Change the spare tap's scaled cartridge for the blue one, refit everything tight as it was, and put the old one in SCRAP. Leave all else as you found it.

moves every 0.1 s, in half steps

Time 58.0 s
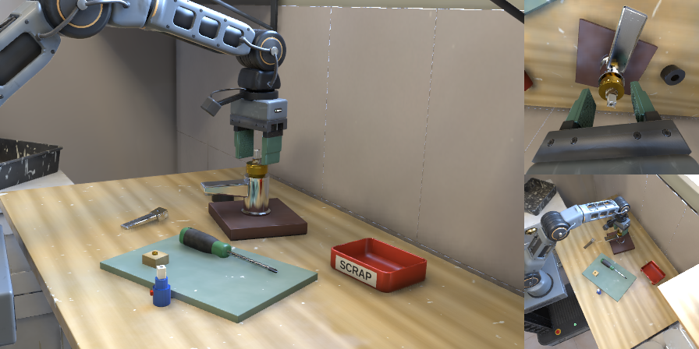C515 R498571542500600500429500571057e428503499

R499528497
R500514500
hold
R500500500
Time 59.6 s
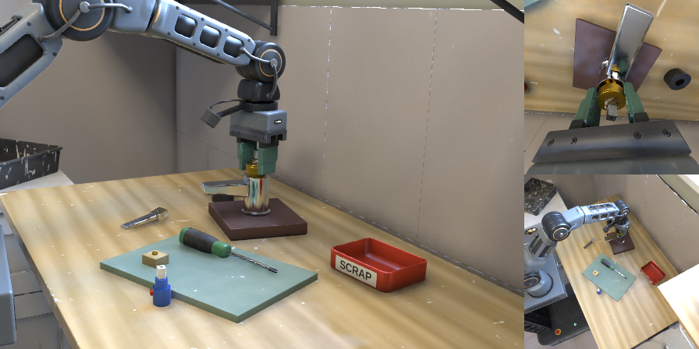C515 R498575542500600500429500570039e429504499

R500506500500472500500
R500506500500460500500
R500504500500448500500
R500504500500432500500
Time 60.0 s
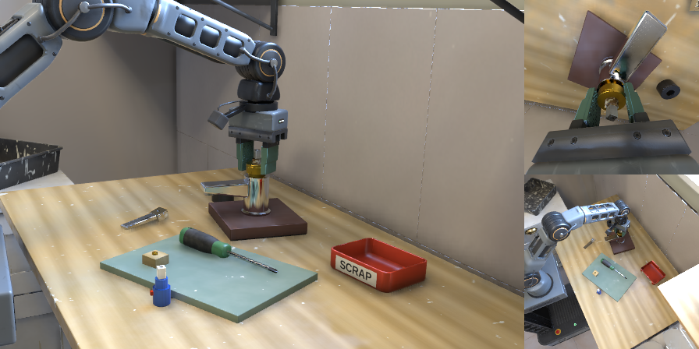C515 R498575542500600500413500549039e429504499

R500504500500414500500
R500504500500398500500
R500502500500392500500
R500502500500390500500
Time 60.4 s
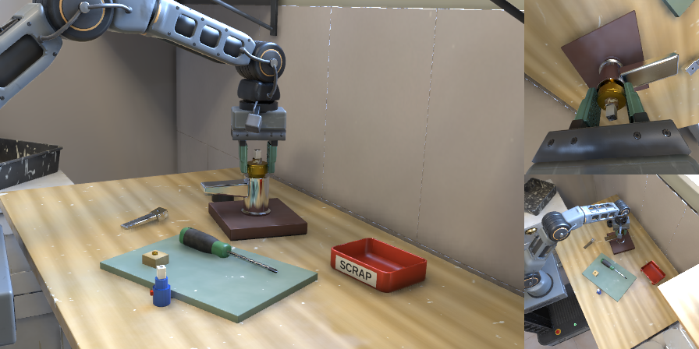C515 R498575542500600500402500479039e429504499

R500502500500390500500
R500502500500392500500
R500502500500392500500
R500502500500392500500
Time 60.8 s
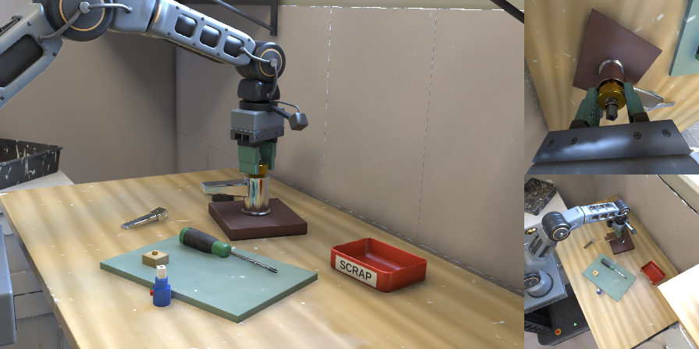C515 R498575542500600500450500414039e429504499

R500502500500392500500
R500502500500392500500
R500502500500392500500
R500502500500390500500
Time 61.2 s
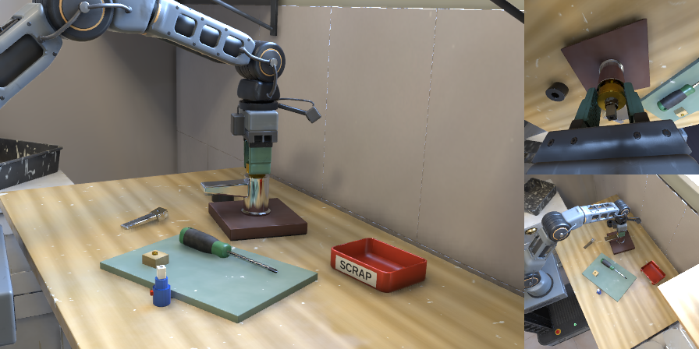C515 R498575542500600500529500404039e429504499

R500502500500392500500
R500502500500392500500
R500500500500392500500
R500500500500392500500
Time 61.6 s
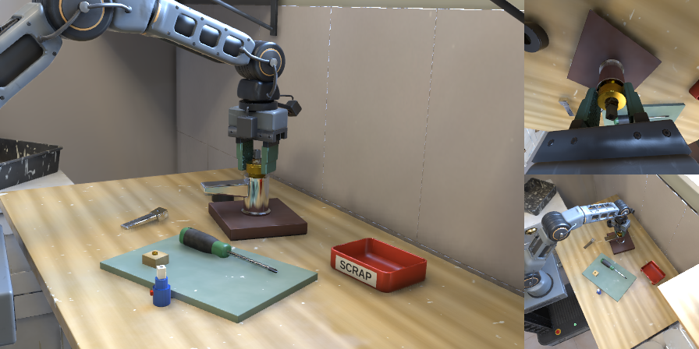C515 R498575542500600500590500457039e428504499

R500500500500392500500
R500500500500392500500
R500500500500392500500
R500500500500392500500
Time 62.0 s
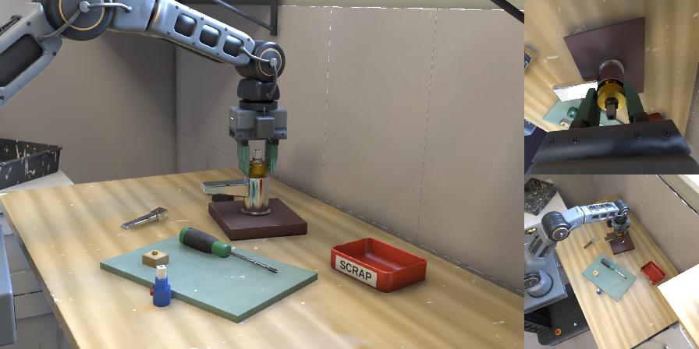C515 R498575542500600500596500528039e428504499

R500500500500392500500
R500500500500392500500
R500500500500392500500
R500500500500392500500
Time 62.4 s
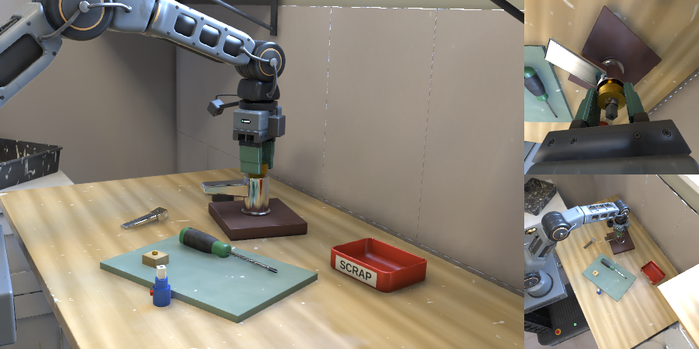C515 R498575542500600500535500594039e428503499

R500500500500392500500
R500500500500398500510
R500500500500436500500
hold
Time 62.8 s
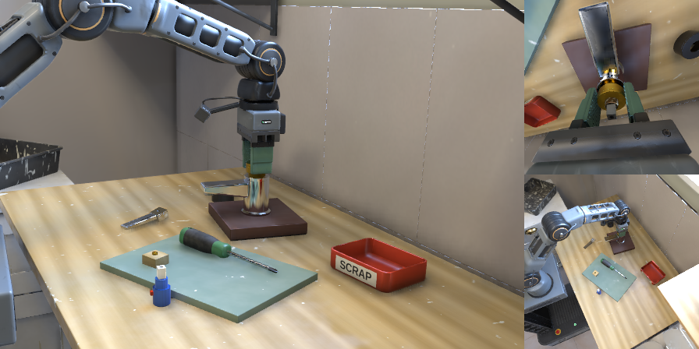C515 R498575542500600500468500595039e428504499

hold
hold
hold
hold
hold
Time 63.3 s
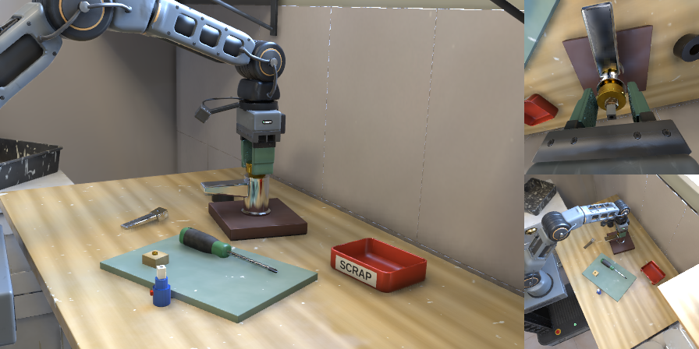C515 R498575542500600500467500594049e428504499

R500498500500546500500
R500498500500592500500
R500500500500608500500
R501500498500608500500
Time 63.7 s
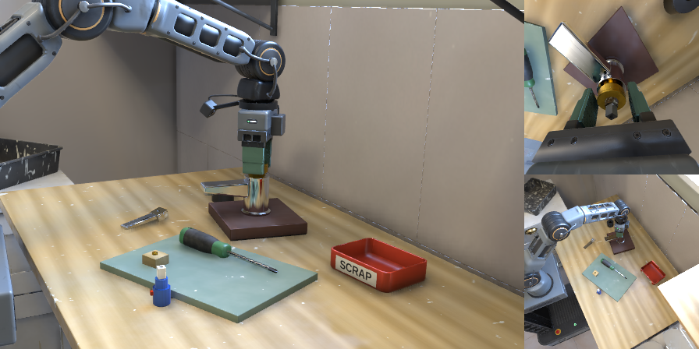C515 R498575542500600500531500595049e428503499

R501500498500608500500
R500500500500610500500
R500500500500608500500
R500500500500608500500
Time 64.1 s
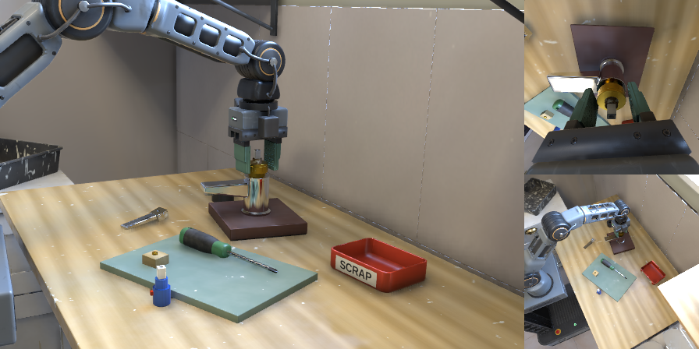C515 R498575542500600500587500550049e428503499

R500500500500608500500
R500500500500610500500
R500500500500610500500
R500500500500608500500
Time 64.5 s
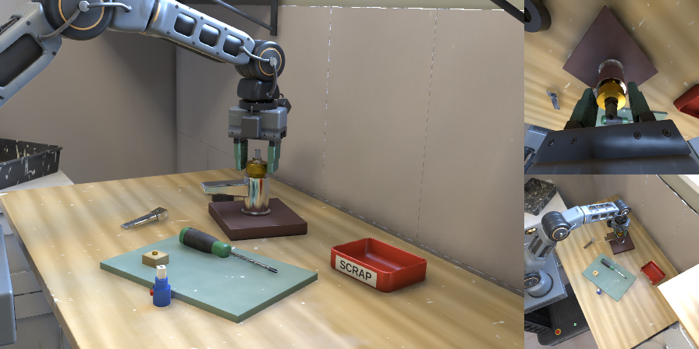C515 R498575542500600500591499459049e428503499

R500500500500608500500
R500500500502608501500
R500500500502608501500
R500500500500610500500
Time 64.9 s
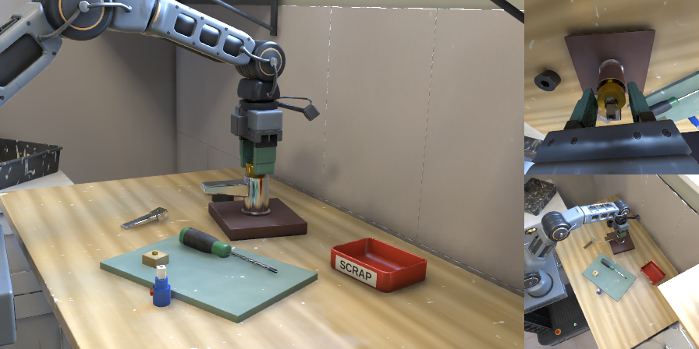C515 R498575542500600500531500405049e428503499

R500500500500610500500
R500500500500608500500
R500500500500608500500
R500500500500608500500
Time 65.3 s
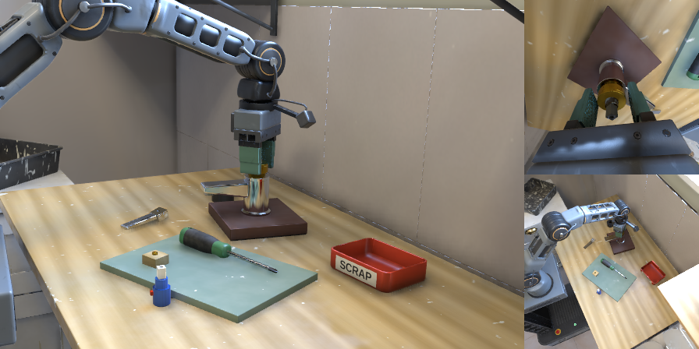C515 R498575542500600500460500408049e428504499

R500500500500608500500
R500500500500608500500
R500500500500608500500
R500500500500610500500
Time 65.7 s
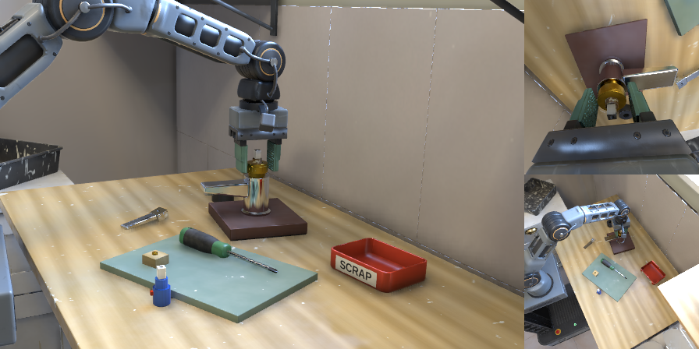C515 R498575542500600499402500478049e429504499

R500500500500610500500
R500500500500608500500
R500498500501608498500
R500498500501600498500
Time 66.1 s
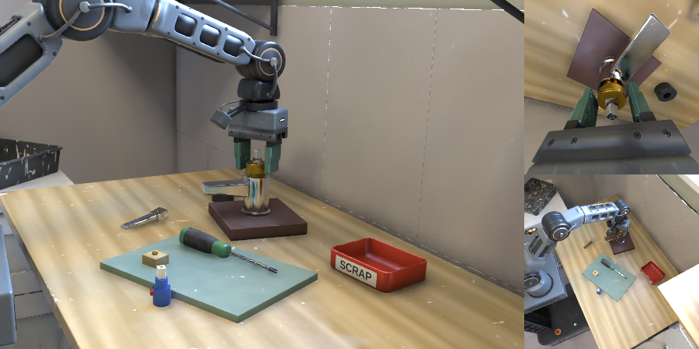C515 R498575542500600500418500557049e428504499

R500500500500562500500
R500502500500522500500
hold
R500498500500500500483
